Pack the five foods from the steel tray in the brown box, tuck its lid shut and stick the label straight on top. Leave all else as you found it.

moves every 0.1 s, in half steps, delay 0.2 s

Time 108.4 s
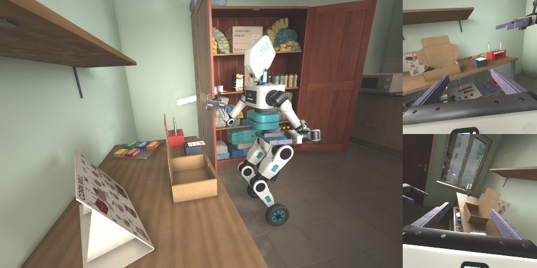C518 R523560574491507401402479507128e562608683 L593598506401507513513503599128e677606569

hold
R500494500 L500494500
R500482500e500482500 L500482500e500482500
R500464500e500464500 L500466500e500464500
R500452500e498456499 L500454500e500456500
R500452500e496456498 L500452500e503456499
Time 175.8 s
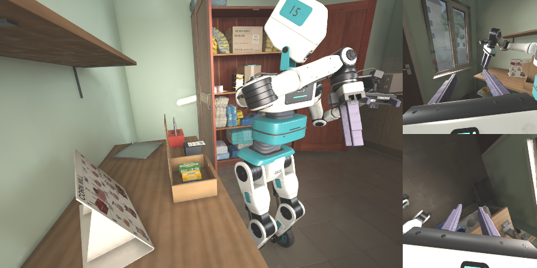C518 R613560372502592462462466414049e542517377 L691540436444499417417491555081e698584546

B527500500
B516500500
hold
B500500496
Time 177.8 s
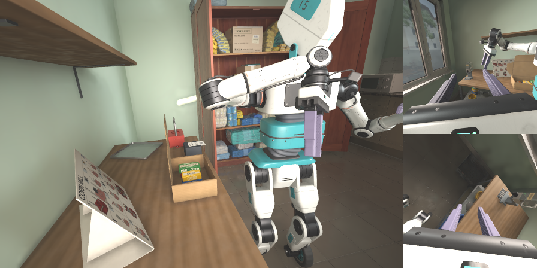C518 R569559361486592464429466438049e506517396 L667540386415499448448491585081e720584483

B500500422
B500500420
B500500419
L499500502 B500500418
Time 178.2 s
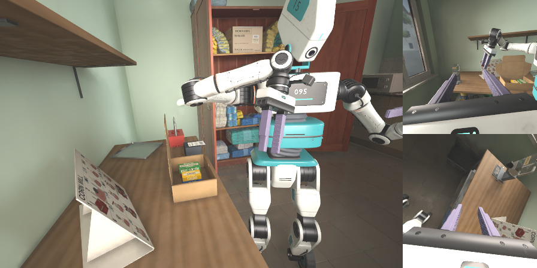C518 R546559372479592468418466454049e490517422 L647540376406499467467491594081e718584456

L499500502500500500500 B500500417
L500500500 B500500417
B500500417
B500500418
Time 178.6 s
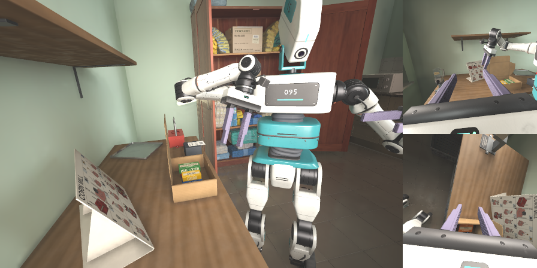C518 R521559390472592474409466476049e480517454 L620540369400499492492491599081e709584429

B500500419
B500500420
B500500421
B500500424
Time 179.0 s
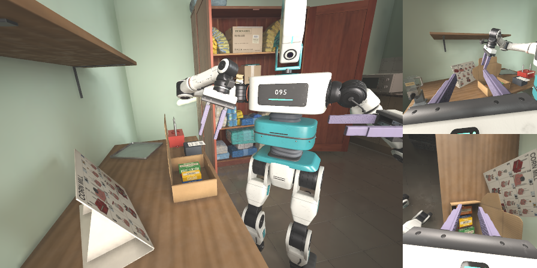C518 R500559419466592483406466503049e478517487 L588540370402499521521491597081e694584404

B500500427
B500500429
B500500432
B500500436
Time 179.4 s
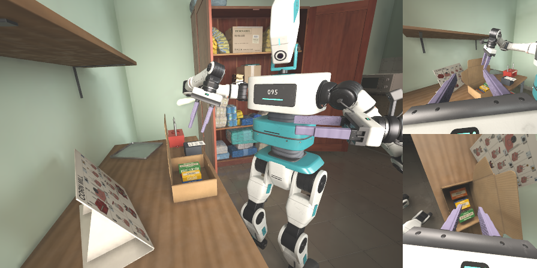C518 R490559443463592491409466523049e484517517 L566540377409499541541491591081e674584386

B500500440
B500500444
B500500448
B500500453
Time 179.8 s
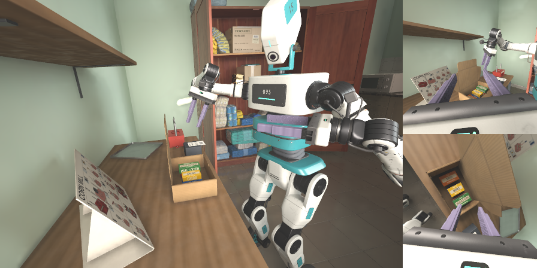C518 R485559471462592500417466543049e495517542 L544540389421499561561491579081e654584374

B500500458
L501500498 B500500463
R501500498 B500500468
B500500474
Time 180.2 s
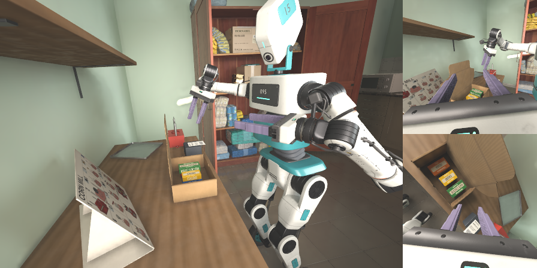C518 R486559489462592505424466555049e506517558 L531540399431499572572491569081e638584368

B500500479
R498500499 B500500485
L503500499 B500500491
R501500498 B500500496
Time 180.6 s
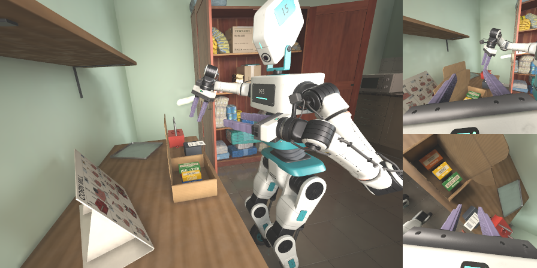C518 R487559498463592508429466561049e513517566 L526540405436499577577491563081e628584366

hold
R500500500
hold
hold
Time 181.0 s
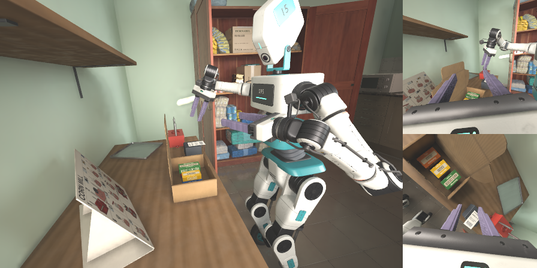C518 R487559501463592509430466563049e514517567 L524540407438499579578491561081e627584366

R486502498500488496500e506490507 L480504502494504498497
R468502498500476494496e511484515 L455508503490508498500
R458504497501468492500e513478516 L429510503484512496500
R454504496499464491493e511486515 L414512503481514494500
R454502496499466493500 L413512505480514496500
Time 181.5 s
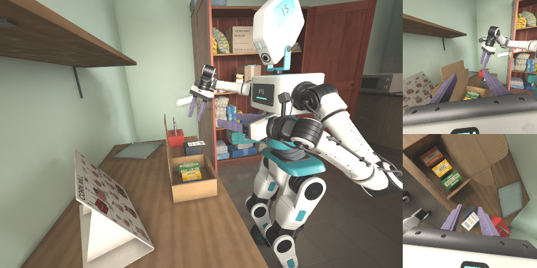C518 R484560501465593506424467556049e515515569 L520541408441502581581493559081e622581361

R456504497499468493500 L416512504484514498481
R456504497498466495497 L415514501484516498471e384472497
R452502495497464497500 L410514503484518498500e365484522
R448502495496464498496 L406512506484520496491e360474534
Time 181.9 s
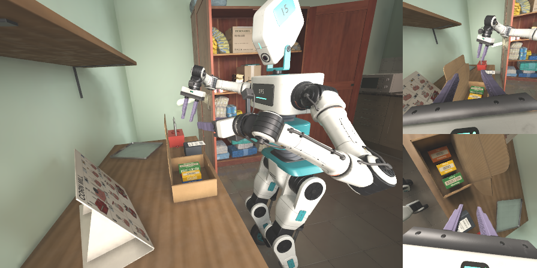C518 R474560500471596498410473534042e516514571 L501544409452516586587497549059e599569350

R443504496496464500500 L406512508486522496500
R441504495495464502497 L408512507486522496493
R441502495495466502500 L421512508488518497500
R441502495496468505500 L432508506492516499497
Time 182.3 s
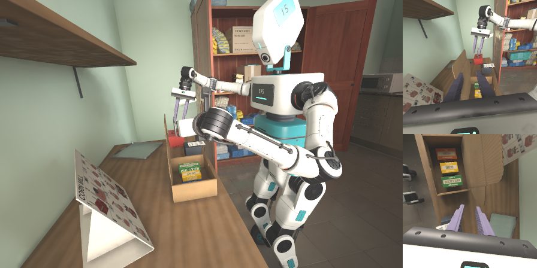C518 R464561499474596489404476512035e516517570 L483546409465526590593499536040e569562357

R450502496496474505500 L448506504494512500500
R462502497496480505500 L465504505496508500500
R481500499498488504500 L481502503497504501500
R494498498499496502497 L493500501498502499500
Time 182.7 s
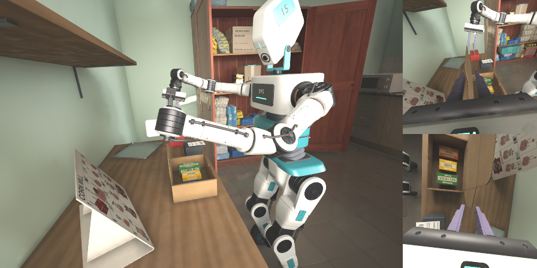C518 R451562498477595479404474489032e513519566 L466548410479532592598500522030e548547368

hold
hold
hold
hold
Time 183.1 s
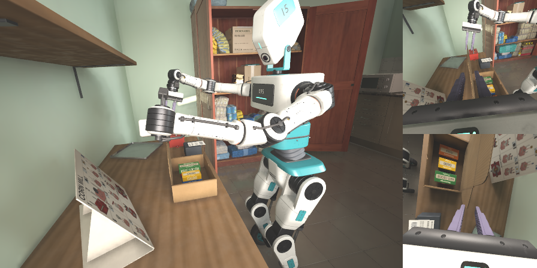C518 R447562497477594476406473482029e513519565 L463549410483534592598500518030e544543371

L498506516
L494512534
L492516544499500502500
L494516545499500502470
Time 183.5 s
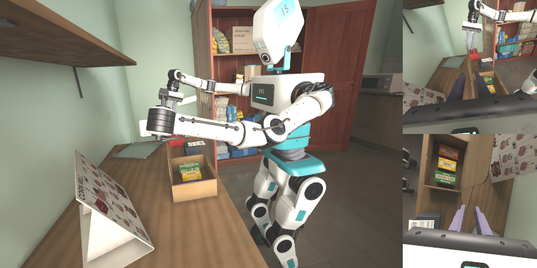C518 R447562497477594476406472482029e513519565 L463549412482534592598500519030e544544371

L495514539
L495512528
L498506514
L500502504501500503500
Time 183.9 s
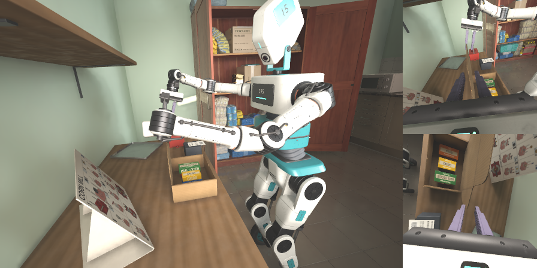C518 R447562497477594476406472482029e513519565 L461553422482535592598501519030e544549374

R500500500 L508500501498500516500
L516502502495500533500
L524504504493500549500
L526508505490500559500
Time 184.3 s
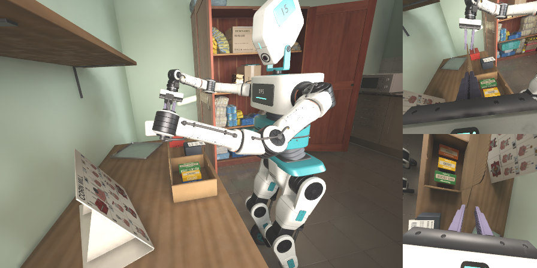C518 R447562498477594476406472482029e513519565 L462554423479534592598510518002e546552373

L524510504488500564500
L521514502488500569500
L516518502488502569500e560556492
L514520502488502569500
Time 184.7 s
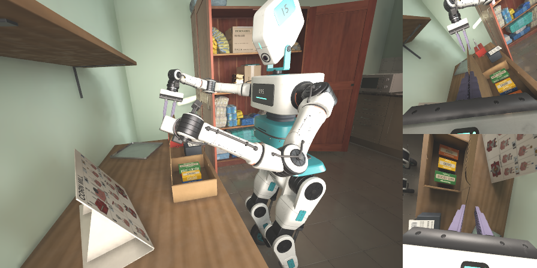C518 R447562498477594476406472482029e513519565 L468555425465529589584552516002e558565367

L513522501488502569500
L510524502487502566500
L508526501487502566500
L506526502487502566500
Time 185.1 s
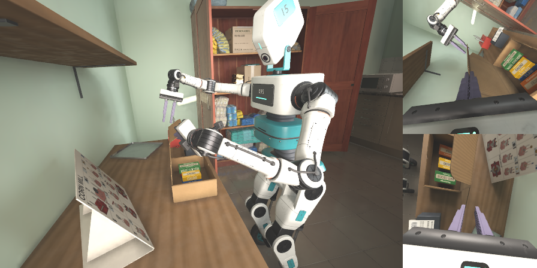C518 R447562498477594476406472482029e513520565 L471559425452516587546588509002e571578368

L502526501488502564500
L498526499489502558500
L498520499490500544500
L497514501494500530528
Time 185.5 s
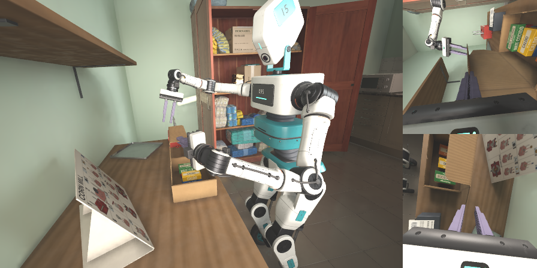C518 R447562498477594476406472482029e513519565 L473564425449499586498600500002e578588376

L497510501
L498506499498500504500
hold
hold
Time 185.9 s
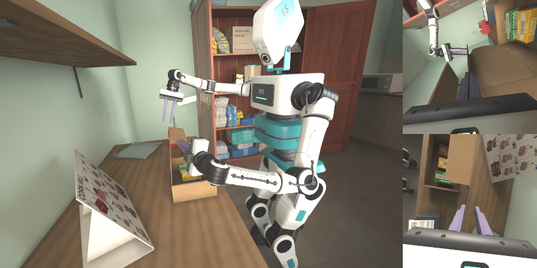C518 R447562497477594476406472482029e513519565 L473566425450492586479598496002e578591381

hold
hold
hold
L500496500503500482487
L500490500506500466500
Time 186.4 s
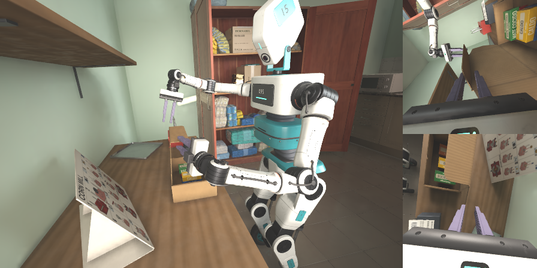C518 R447562498477594476406472482029e513519565 L473566425450492586478597496030e578591381

L498484499509500452500
L498480499511502442500
L496480498510502439503
L496478494511500437500
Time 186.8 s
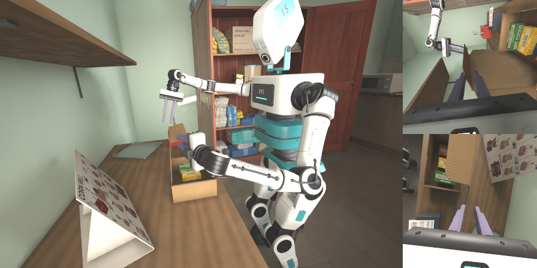C518 R447562498477594476406472482029e513519565 L473563425449502586507600502018e577588376

L504474476512498440500
L512472455509498447500
L518476441493502475500
L520484437475506507500
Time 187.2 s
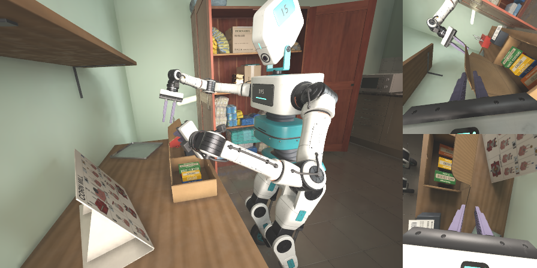C518 R447562498477594476406472482029e513519565 L473558421454518587551586509029e573579367

L512494451463510526500
L502502470455514535500
L494504484453518539500
L492506488452520536500
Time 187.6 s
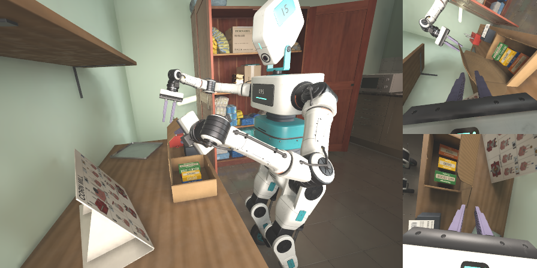C518 R447562497477594476406472482029e513519565 L476555410456533584545588489030e572570360

L492506488452522536500
L492506488453524535500
L491508490454526533500
L491506490454530533500
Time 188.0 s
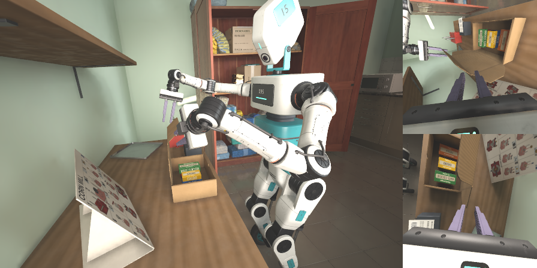C518 R447562498477594476406472482029e513519565 L475556407457548576518587455030e568563358

L492506492455532531500
L490506492453532528500
L490508492453534528500
L490508492454536526500
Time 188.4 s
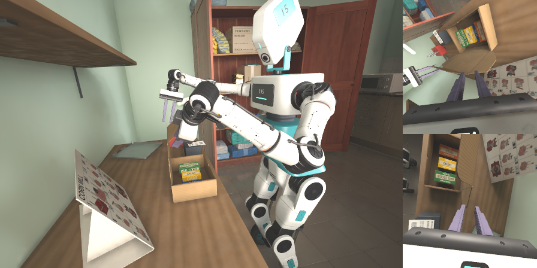C518 R447562498477594476406472482029e513519565 L473558405460565564481562424030e563557358

L490506492456538523500
L490506492457538521500
L490506492457540521500
L490506492455542518500
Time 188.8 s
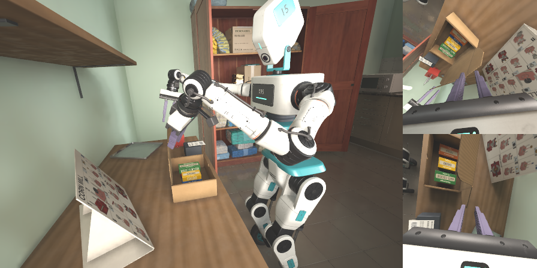C518 R447562498477594476406472482029e513519565 L470559403462578550449527419030e557551360

L491504490457544515500
L491504490458544513500
L493506491459546511500
L492504492459546509500
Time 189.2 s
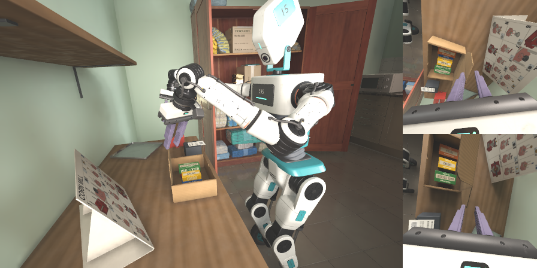C518 R447562498477594476406472482029e513519565 L468561400466587534423494437030e553545362

L492502492463542506500
L492502492470536505500
L496502494480524502500
L497502497488514502500
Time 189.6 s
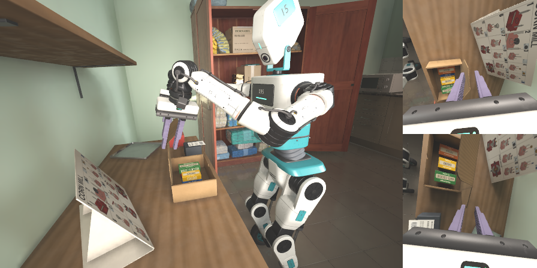C518 R447562498477594476406472482029e513519565 L467561399469593520409476467030e548539365

L498500499496506500500
hold
L500500500500500500500
hold
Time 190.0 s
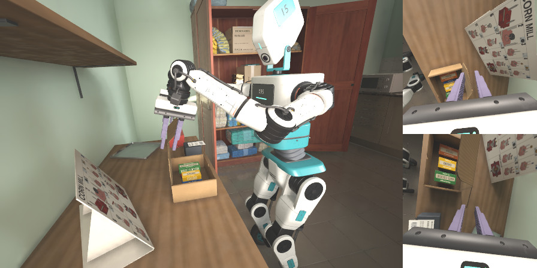C518 R447562498477594476406472482029e513519565 L466562398470594514405473482030e547537366

R500502500 L500504500
R501516498502500494500 L499516502500500494500
R500532494504500486500 L500532506504500486500
R501542492503500482500 L498542510503500482500
R501546492503500482500 L498546510503500482500
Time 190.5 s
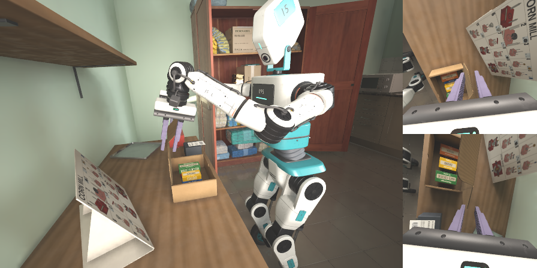C518 R447564497480595477405476482029e513520564 L466564398473595514405476482030e546537367

R501546492503500482500 L498544510503500482500
R503544493503500482471 L499544508503500482470
R503538493504500484500 L500536506502500486500
R500526494503502488500 L500526506502500490500
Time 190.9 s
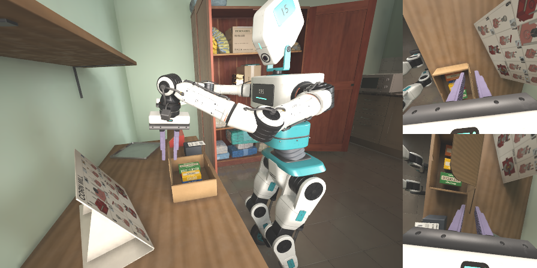C518 R448574495494598479402490481029e509523556 L465574401487598517402491482030e542538373

R501512498 L498512504
R502504501500502500500 L500504500500498500500
R510502502499514502500 L510500502499484502500
R519504501499530502500 L519502506499470502500
